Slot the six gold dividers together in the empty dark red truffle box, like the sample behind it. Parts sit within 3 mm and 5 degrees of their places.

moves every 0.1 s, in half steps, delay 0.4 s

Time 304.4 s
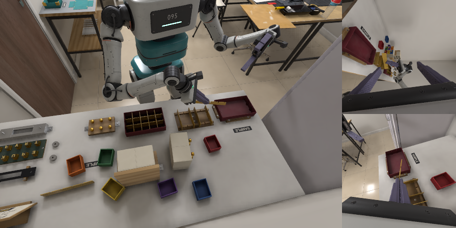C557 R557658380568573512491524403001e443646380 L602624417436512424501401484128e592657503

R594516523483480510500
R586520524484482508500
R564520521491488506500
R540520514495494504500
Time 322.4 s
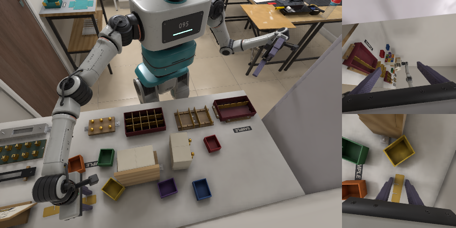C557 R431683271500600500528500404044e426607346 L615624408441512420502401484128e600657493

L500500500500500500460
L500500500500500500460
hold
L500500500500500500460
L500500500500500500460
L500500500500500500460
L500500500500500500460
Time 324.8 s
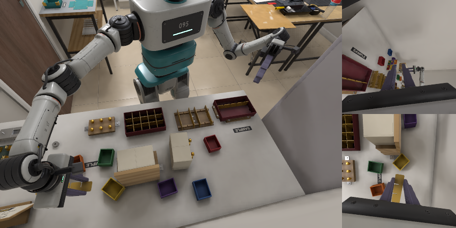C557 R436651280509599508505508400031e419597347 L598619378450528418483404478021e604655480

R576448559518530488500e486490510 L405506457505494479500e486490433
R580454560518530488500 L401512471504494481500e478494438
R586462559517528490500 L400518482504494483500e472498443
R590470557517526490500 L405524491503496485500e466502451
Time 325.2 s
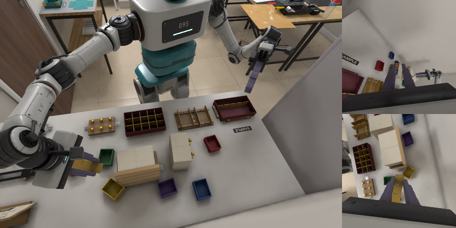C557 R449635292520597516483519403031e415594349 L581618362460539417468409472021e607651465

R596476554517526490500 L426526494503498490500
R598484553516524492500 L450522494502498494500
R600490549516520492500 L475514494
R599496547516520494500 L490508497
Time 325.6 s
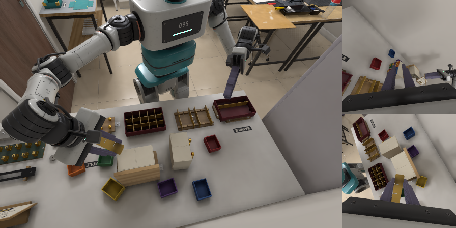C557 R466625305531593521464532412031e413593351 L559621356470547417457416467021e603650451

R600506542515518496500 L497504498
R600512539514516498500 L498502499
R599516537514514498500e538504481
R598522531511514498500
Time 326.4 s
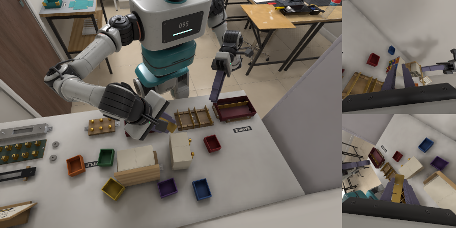C557 R510624325544585530444552435031e423596346 L549625354473549417454418466021e597651446

R595524521507508500500
R590516522506508502500
R568504522503506502500
R546494518502504501500
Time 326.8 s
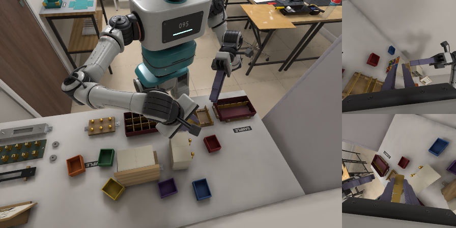C557 R531631330545583533438556444031e435599341 L550625354473550417454418466021e597651446

R523494509
hold
R500500500501500498500
hold
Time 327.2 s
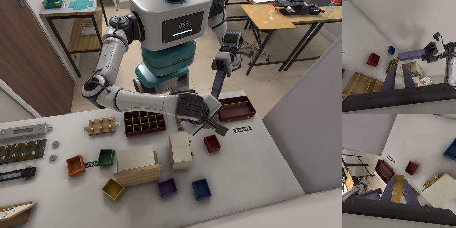C557 R549634335545582534435557450031e451600339 L550625354473549417454418466021e597651446

hold
L491508496
L480518490500500503500
L475522487
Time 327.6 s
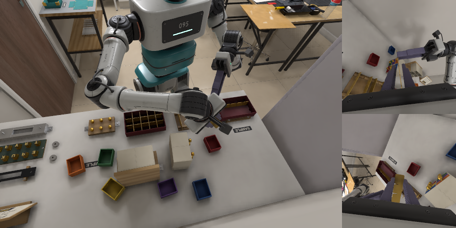C557 R551633336546582534435557451031e453600339 L550625354473549417454418466021e597651446

L476522485
L479520485
L480518486
L487510491
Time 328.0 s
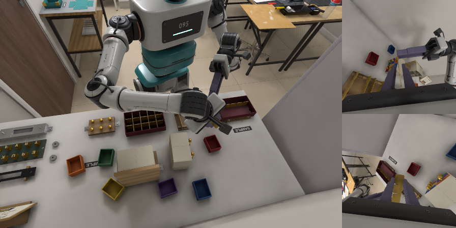C557 R551633336546582534435557451031e453600339 L547628353472549418455418466021e596652446

hold
hold
L502500501500500500478
Le494504501
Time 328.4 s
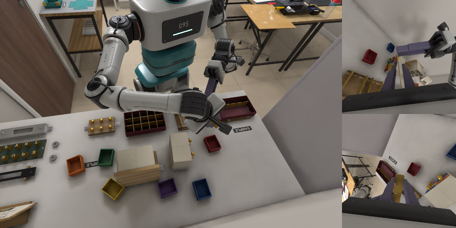C557 R551633336546582534435557451031e453600339 L542632350472549418455417466021e593654446

L500500500
hold
hold
hold
hold
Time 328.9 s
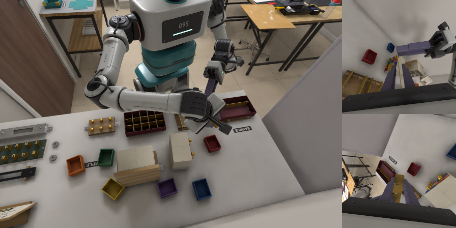C557 R551633336546582534435557451031e453600339 L542632350472549418455417466021e592654446

hold
R500500500500500500513
hold
hold
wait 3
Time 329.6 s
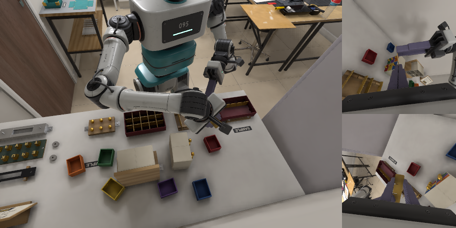C557 R551633336546582534435557451031e453600339 L542632350472549418455418466001e592654445

R495492497
R487476491
R472464485
R450458481
R426466486
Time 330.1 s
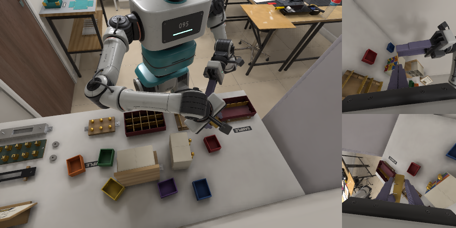C557 R551633336546582534435557451044e453600339 L542632350472549418455417466001e592654445

R406486494
R394504500
R390514505
R392516506
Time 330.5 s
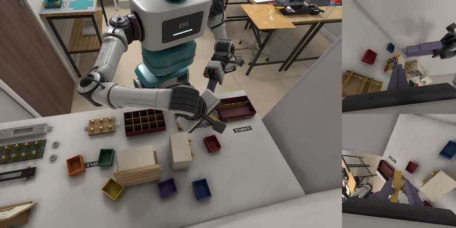C557 R544626333546582534435557451044e449597339 L542632350472549418455417466001e592654445

R394518508
R394518508
R395514506
R407508502
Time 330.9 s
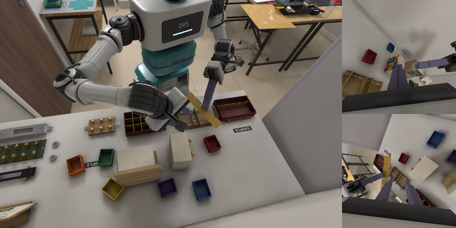C557 R519626333546582534435557451044e429598343 L542632350472549418455417466001e592654446

R431504500
R458502500
R483500500 L500500500
hold
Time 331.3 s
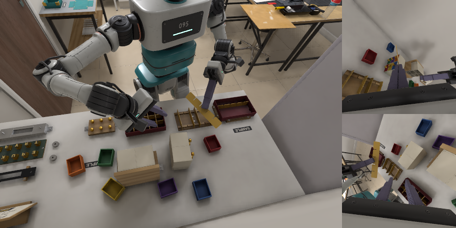C557 R495630334546582534435557451044e409598354 L542632350472549418455417466001e592654446

hold
hold
B492500500
B478500500
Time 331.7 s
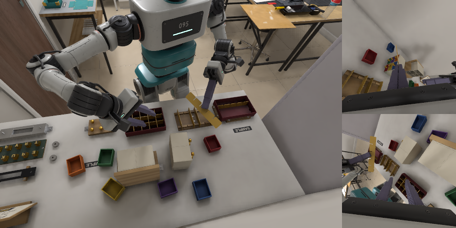C557 R488630334546582534435557451044e403597359 L542632350472549418455417466001e592654445

B463500500
B452500500
B447500500
B449500500
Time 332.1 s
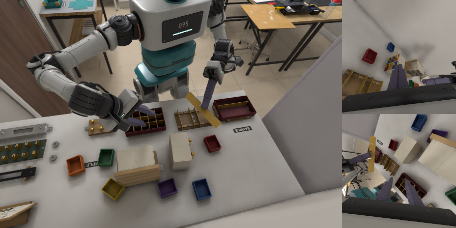C557 R487630336546582535435557451044e402597360 L541633351472550418455418466001e591654446

R500500500 B456500500
B468500500
B484500500
hold
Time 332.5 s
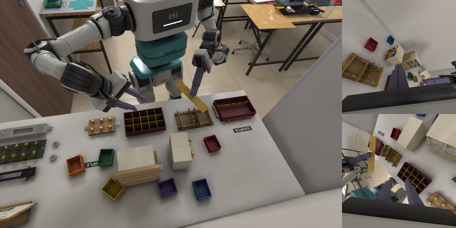C557 R475630354546582534435557451044e392597376 L530632370472549417455417466001e581654463

hold
hold
hold
hold
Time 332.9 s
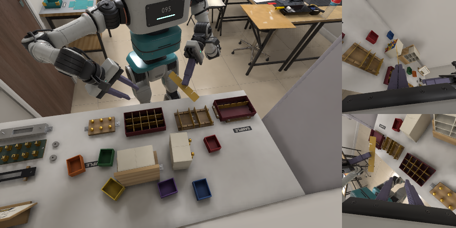C557 R469629365546582534435557450044e384597389 L523632380472549417455417466001e573654476

hold
L516508499504496498500
L536516498510490497500
L556520498516484494500
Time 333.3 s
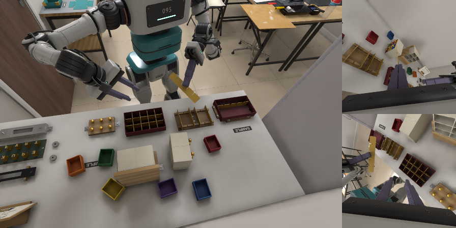C557 R469630364546582534435557451044e385597388 L524632379472549418455417466001e573654475

L568524497520478492500
L571526497521474491500
L570526498524474490500e506480475
L566522501524474490500
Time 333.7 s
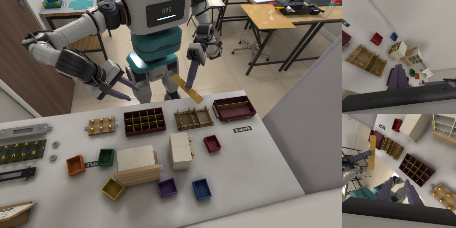C557 R469630364546582534435557451044e385597388 L529635379477554419456420459001e574654475

L563520501523474492500
L562520500524474490500
L562520500524474490500
L558520502523474489500
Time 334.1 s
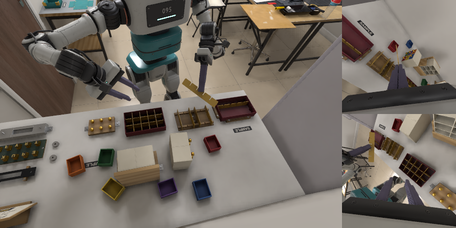C557 R469630364546582534435557451044e385597388 L545640379496568427460432438001e577649471

L556518504523476489500
L556518504523474492500
L556520504523474492500e510464475
L556520504524476490500e531446480
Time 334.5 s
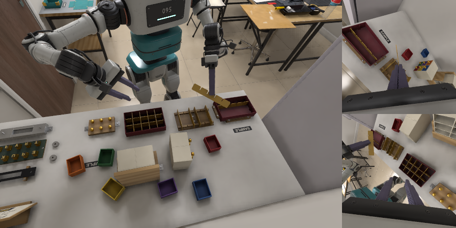C557 R469630364546582534435557451044e385597389 L558645379515580442470447420001e579643464

L560520506524474490500e537434482
L560520506521474491500e529438484
L558522505521476491500e516448482
L561524504523474492500e504456478
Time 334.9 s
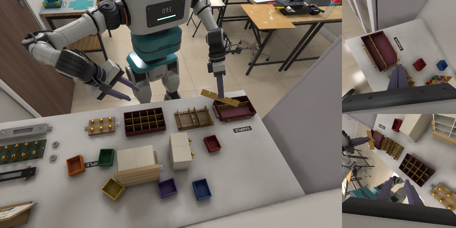C557 R469630364546582534435557451044e385597389 L571649379530587461484465408001e580636459

L561526504523474492500e490466476
L559532503521476491500
L555538502520478492500
L539540504513484495500
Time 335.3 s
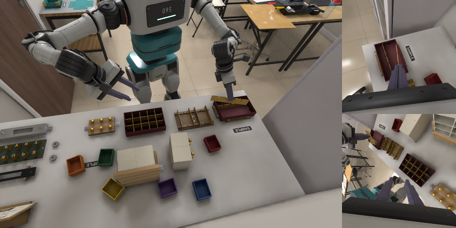C557 R469630364546582534435557451044e385597389 L584654381542589485501483402001e586623455

L520534502508492496500
L507524500
L500512500
L500506500
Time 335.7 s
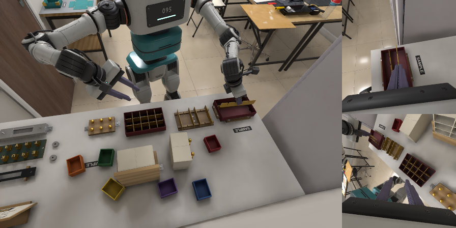C557 R469630364546582534435557451044e385597389 L596660381548588506517497402001e582617449

hold
hold
hold
L500502500
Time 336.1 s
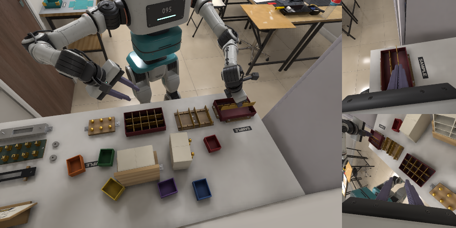C557 R469630364546582534435557451044e385597389 L598666382549587511521501402001e579617447

L500506500
L500510500
L500510500
L500510500
L500510500
L500510500
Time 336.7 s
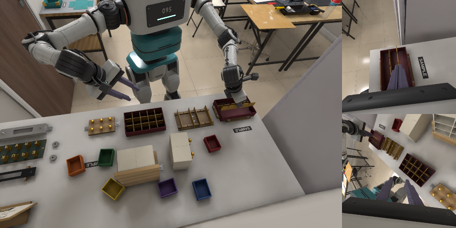C557 R469630364546582534435557451044e385597389 L599667382549587511521500402001e580618448

L500510500
L500510500
L500510500
L500510500
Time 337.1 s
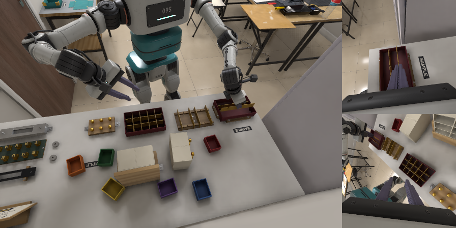C557 R469630364546582534435557451044e385597389 L599669382549587511521500402001e579619448

L500510500
L500510500
L498510499
L498510499
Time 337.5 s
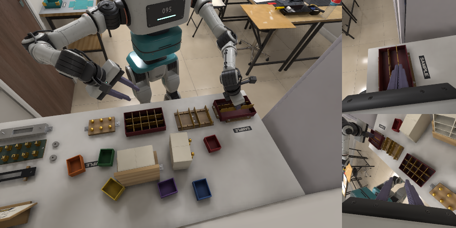C557 R469630364546582534435557451044e385597389 L599671382549587511521500402001e579620448

L500510500
L500510500
L500510500
L500512500
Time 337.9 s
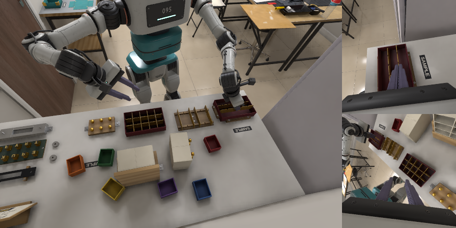C557 R469630364546582534435557451044e385597389 L599673382549587511521500402001e578621448

L500512500
L500508500
hold
hold
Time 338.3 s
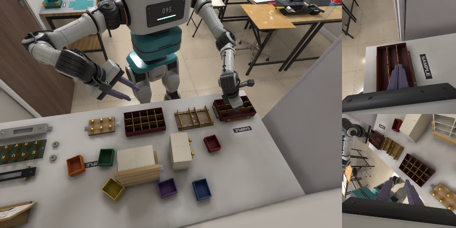C557 R469630364546582534435557451044e385597389 L599675382549587511521500402001e578622448

L500502500
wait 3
L500500500
hold
hold
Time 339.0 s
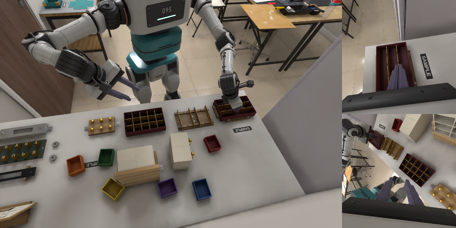C557 R469630364546582534435557451044e385597389 L599676382549587511521500402001e578622448

hold
L500500500500500500521
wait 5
L500496500
L500482500
L498468499500502500500
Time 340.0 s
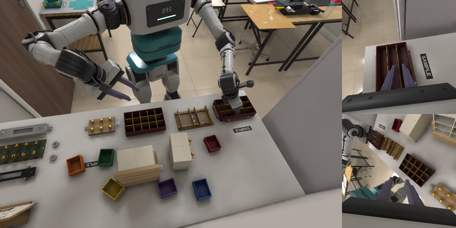C557 R469630364546582534435557451044e385597389 L599676382549587511521500402021e578622448

L493462495500516500500
L490462493498530499500
L485468494498534499500
L479474492501536498500
L475480490501536498500
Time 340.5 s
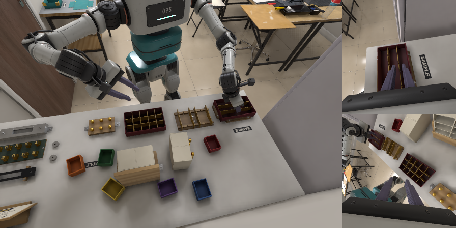C557 R469630364546582534435557451044e385597389 L598673381549587510520500402021e579621448

L473484490498536499500
L471488492500536500500
L471490492500536500500
L471492489498536499500
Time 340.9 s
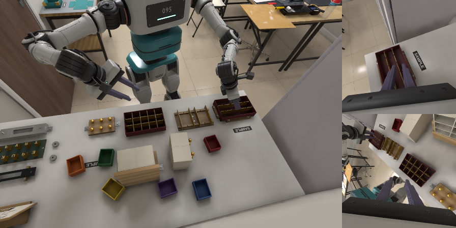C557 R469630364546582534435557451044e385597389 L595665380551586497495500400021e584620452

L470496491500536500500
L470496491500536500500
L469496492500536500500
L469498492500536500500
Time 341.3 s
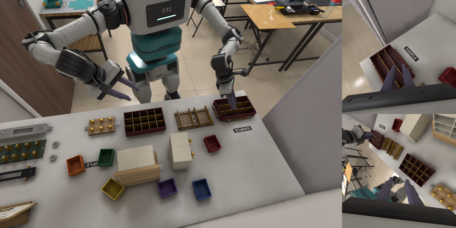C557 R469630364546582534435557451044e385597389 L589662378549586484471499404021e588621456

L469500492498536499500
L469500492498536499500
L467500491500536500500
L467500491500536500500
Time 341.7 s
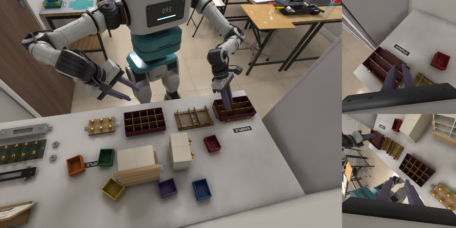C557 R469630364546582534435557451044e385597389 L582661376542585469442499418021e591621459

L464502492498536499500
L463504493498536499500
L461504492500534500500
L460506494500534500500
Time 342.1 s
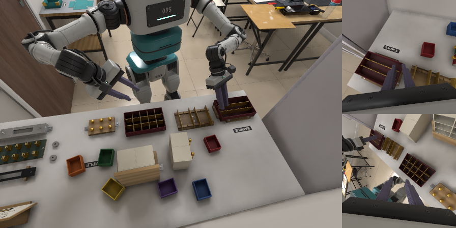C557 R469630364546582534435557451044e385597389 L575661374533585458422499438021e594621462

L462510495498532499500
L471516496500524500500
L481518496500514500500
L490514497
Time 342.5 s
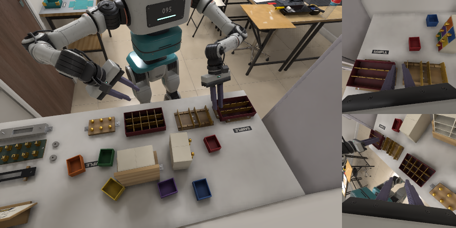C557 R469630364546582534435557451044e385597389 L566662372521584450408500461021e596622465

L497508500
L500504500
hold
hold
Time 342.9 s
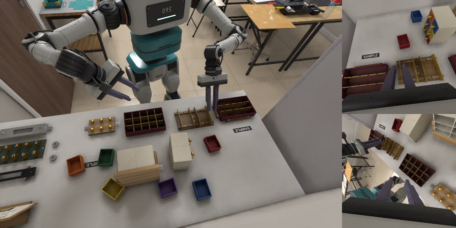C557 R469630364546582534435557451044e385597389 L560665371512584447402500479021e597623466

L502502501
L502512501
L502522504
L500528503
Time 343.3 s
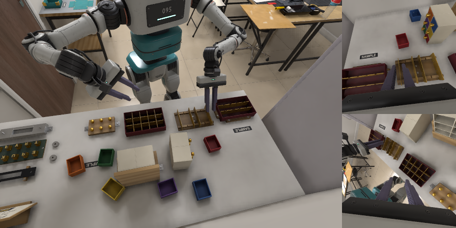C557 R469630364546582534435557451044e385597389 L559666371512584447402500479021e596623466

L499532502
L499532502
L500524500
L502514501
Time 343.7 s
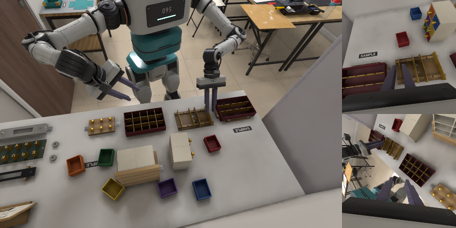C557 R469630364546582534435557451044e385597389 L560669372512584447402500479021e596624467

hold
hold
hold
L500500500500500500478
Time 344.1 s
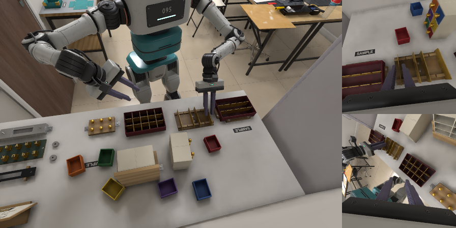C557 R469630364546582534435557451044e385597389 L560675372512584447402500479021e596627468

hold
hold
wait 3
L500488500
L500470500
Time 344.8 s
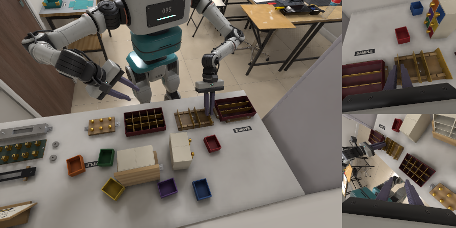C557 R469630364546582534435557451044e385597389 L560676372512584447402500479003e596627468

L509452501
L526442509
L551446514
L577460523
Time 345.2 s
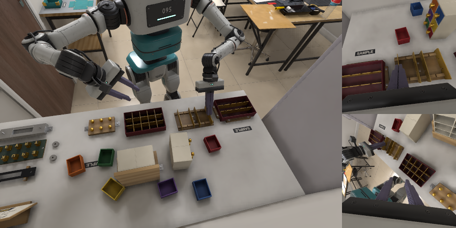C557 R469630364546582534435557451044e385597389 L559675372512584447402500479001e596627468

L594474530
L601484531
L601494531
L601502531
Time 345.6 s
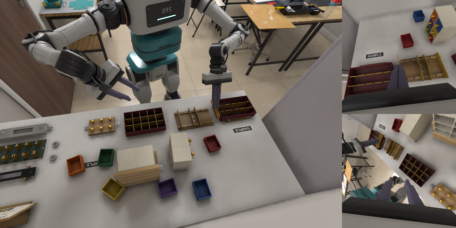C557 R469630364546582534435557451044e385597389 L568662374512584447402500479001e600621470

L601508531
L597514530
L579520524
L550524516
